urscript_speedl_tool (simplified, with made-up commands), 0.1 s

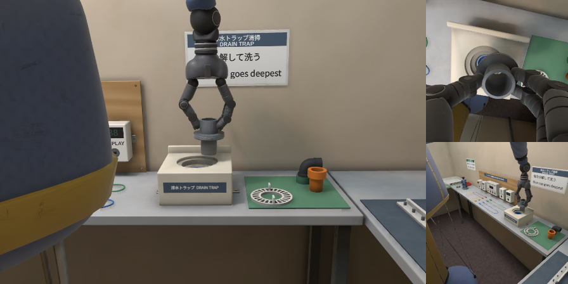R -17 179 940, 0 100 0, 100 0 9, 40, tips 0 -31 176, 15 31 178, -15 32 178. Base. Camera 373, 0 24 97, 100 2 0

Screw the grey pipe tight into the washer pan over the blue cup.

speedl(in_tool([-0.003, -0.078, 0.034, -0.04, 0.05, -0.68]), a=5)
rq_move(212)
set_thumb([0.000, 0.000, 0.000])
set_index([0.000, 0.000, 0.000])
set_middle([0.000, 0.000, 0.000])
set_base([0.000, 0.000, 0.00])
